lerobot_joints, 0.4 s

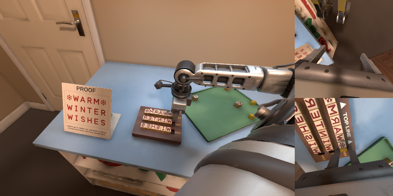R joints 4 78 -19 122 -108 85 -6, 320 -363 40, 0 0 -100, 66 -75 0, 29. L joints -21 132 46 133 -49 76 -118, 283 189 277, 0 0 -100, 0 100 0, 110. Torso joints 356. Base. Head -37 43. Camera 106 -51 474, 58 -44 -68, -61 -79 0
{"right_j1.pos": 4.4, "right_j2.pos": 77.7, "right_j3.pos": -18.6, "right_j4.pos": 121.6, "right_j5.pos": -107.8, "right_j6.pos": 84.7, "right_j7.pos": -6.3, "right_grip.pos": 26, "left_j1.pos": -20.8, "left_j2.pos": 132.4, "left_j3.pos": 46.3, "left_j4.pos": 132.6, "left_j5.pos": -49.1, "left_j6.pos": 76.1, "left_j7.pos": -117.9, "left_grip.pos": 100, "t1.pos": 356.1, "forward.pos": 0.0, "left.pos": 0.0, "turn_left.pos": 0.0, "pan.pos": -37.4, "tilt.pos": 43.0}

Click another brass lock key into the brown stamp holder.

{"right_j1.pos": 4.2, "right_j2.pos": 78.4, "right_j3.pos": -18.2, "right_j4.pos": 121.8, "right_j5.pos": -107.1, "right_j6.pos": 84.4, "right_j7.pos": -6.3, "right_grip.pos": 33, "left_j1.pos": -20.8, "left_j2.pos": 132.4, "left_j3.pos": 46.2, "left_j4.pos": 132.6, "left_j5.pos": -49.1, "left_j6.pos": 76.0, "left_j7.pos": -117.9, "left_grip.pos": 100, "t1.pos": 356.2, "forward.pos": 0.0, "left.pos": 0.0, "turn_left.pos": 0.0, "pan.pos": -37.4, "tilt.pos": 43.0}
